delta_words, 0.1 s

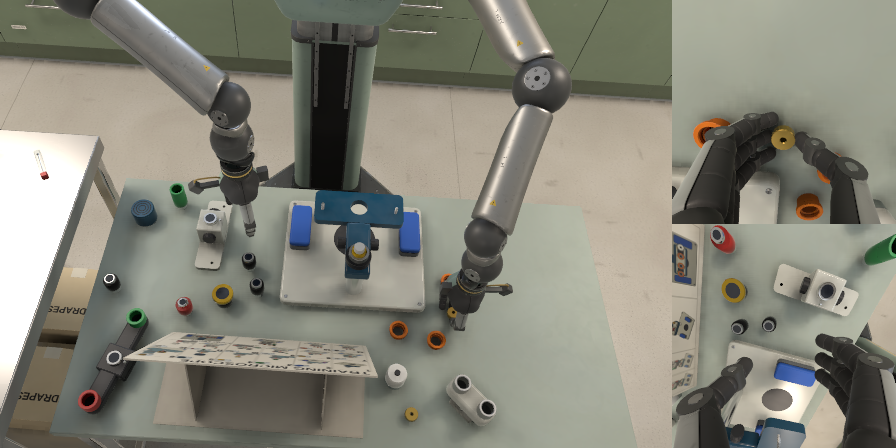R -145 1001 665, 1 100 0, -32 1 95, 71, tips 0 -46 144, 23 44 146, 0 43 146, -23 44 146. L 321 1163 520, -1 100 0, -5 0 -100, 23, tips 0 20 144, 23 -15 146, 0 -20 147, -23 -16 146. Base. Camera 1182, 4 84 54, 100 -5 0

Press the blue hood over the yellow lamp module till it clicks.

R left 49 down 14 away 17 tipaway 1 ccw 4 open 1t500500500i500500500m500500500r500500500 L right 0 close 15t500496499i500500500m500507498r500500500 B500500500
